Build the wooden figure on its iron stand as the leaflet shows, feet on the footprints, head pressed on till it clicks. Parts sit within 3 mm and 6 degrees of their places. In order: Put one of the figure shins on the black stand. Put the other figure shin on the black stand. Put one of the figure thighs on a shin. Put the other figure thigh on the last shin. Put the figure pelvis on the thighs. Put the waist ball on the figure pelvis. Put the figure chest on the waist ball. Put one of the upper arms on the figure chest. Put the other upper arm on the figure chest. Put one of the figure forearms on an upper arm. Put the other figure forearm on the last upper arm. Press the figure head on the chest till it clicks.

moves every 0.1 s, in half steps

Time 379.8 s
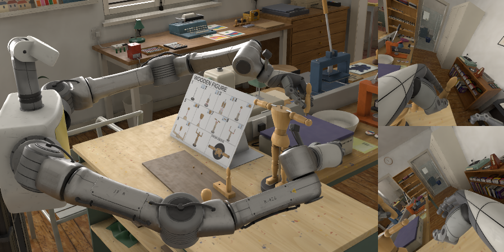C524 R587664571499539592600500501038t514523634i526578636m507578635r489543571e486663487 L585643609543561433419492441006t516466634i517436635m507451568r489454561e468629671

L514518504
hold
hold
hold
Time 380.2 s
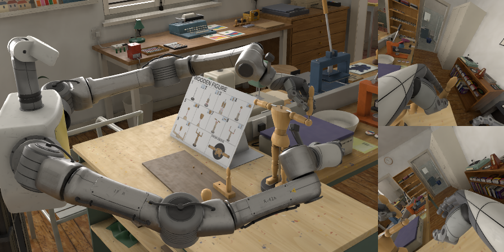C524 R587664571499539592600500501038t514523634i526578636m507578635r489543571e486663487 L586645609544561434420493440006t516466634i517436635m507451568r489454561e468630669

hold
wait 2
L493496503
hold
hold
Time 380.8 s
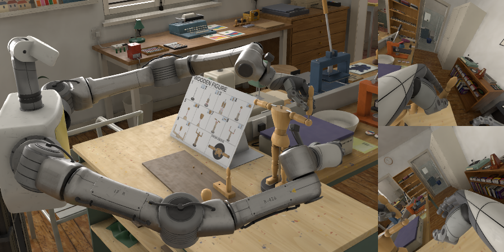C524 R587664571499539592600500501038t514523634i526578636m507578635r489543571e486663487 L586645609544561434420493440006t516466634i517436635m507451568r489454561e468630669

L497498501
hold
L497500501
L496502500499498497500
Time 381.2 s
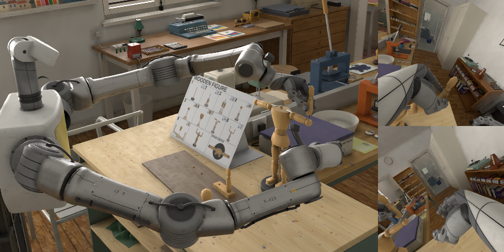C524 R587664571499539592600500501038t514523634i526578636m507578635r489543571e486663487 L586645609544561434420493440006t516466634i517436635m507451568r489454561e468630669

L496504500499496497500
L497504501
L497504501
L494504501
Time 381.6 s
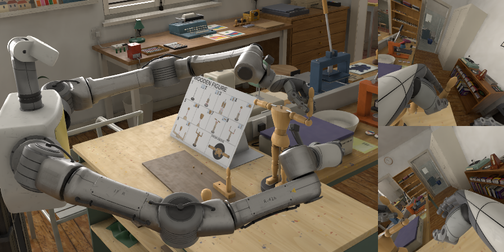C524 R587664571499539592600500501038t514523634i526578636m507578635r489543571e486663487 L587647609546561435421494439006t516466634i517436635m507451568r489454561e468631669

L494504501
L494504501
L496504502t502487496
hold
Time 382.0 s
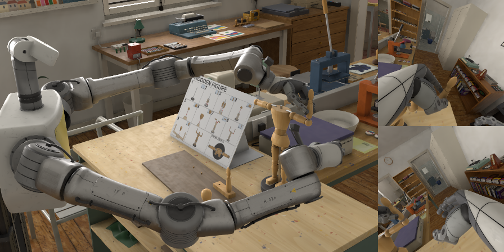C524 R587664571499539592600500501038t514523634i526578636m507578635r489543571e486663487 L586648609546561435421494439006t516466634i517436635m507451568r489454561e468631670

hold
L496498500
hold
L496500500
L496504502
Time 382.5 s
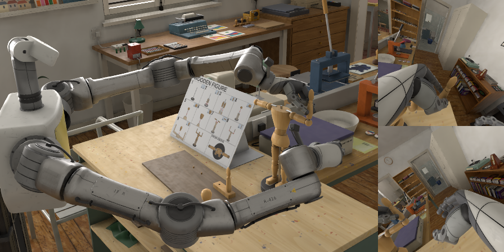C524 R587664571499539592600500501038t514523634i526578636m507578635r489543571e486663487 L586648609546561435421494439006t516466634i517436635m507451568r489454561e468631670

L496508502
L496506502
L494504501t501494498i501506498
L494502501t500501500i500501500
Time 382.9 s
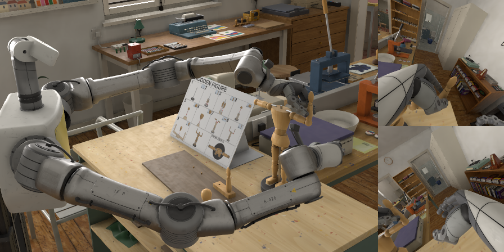C524 R587664571499539592600500501038t514523634i526578636m507578635r489543571e486663487 L586650609546561435421494439007t516466634i517436635m507451568r489454561e468632670

Li500499500
hold
Lt500500499i500499500
Lt500501500i500499500
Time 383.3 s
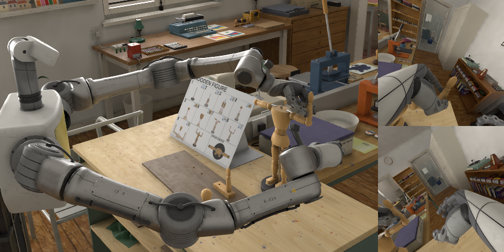C524 R587664571499539592600500501038t514523634i526578636m507578635r489543571e486663487 L586650609546561435421494439009t516468633i517434636m507451568r489454561e468632670

Lt499505500i499495500m500500501
Lt499505501i499493500m500500502r500502505
Lm500501508r500501506
Lt500501500m500501505r500501506
